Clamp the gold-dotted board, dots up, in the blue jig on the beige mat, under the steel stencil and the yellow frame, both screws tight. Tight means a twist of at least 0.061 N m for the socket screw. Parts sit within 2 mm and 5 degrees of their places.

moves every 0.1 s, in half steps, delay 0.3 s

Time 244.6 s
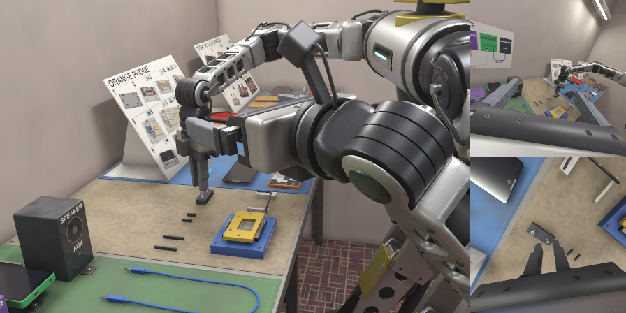C520 R476608491500600500554500416022e520535545 L500534376448507585585495552110e577584335

hold
R500500500500500500479
R500500500
hold
hold
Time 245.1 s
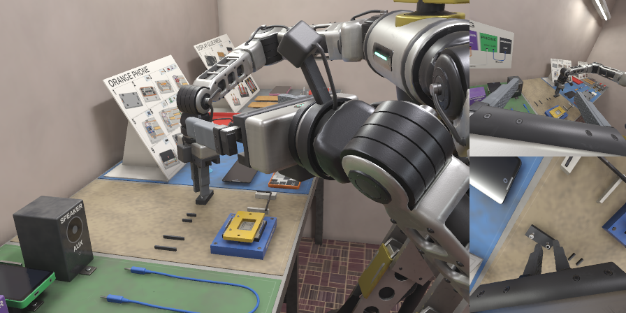C520 R476611491500600500554500416022e520536545 L500534376448507585585495552110e577584335

hold
hold
R502472498
R504446488500496500500
R516436456500484500500
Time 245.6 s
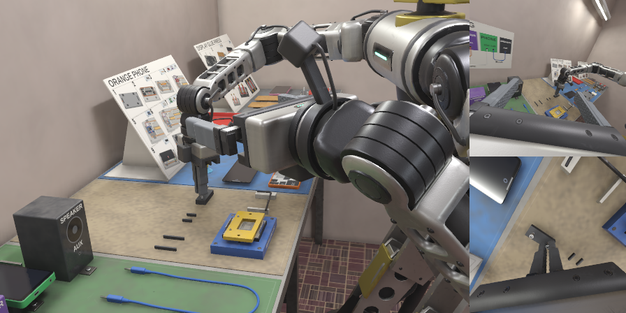C520 R476611491500600500554500416007e520536545 L500534376448507585585495552110e577584335

R533442420500470500500
R541462398502460500500e462480448
R545482388500456498500e459486430
R547494386500454498500
R547500386500456500500
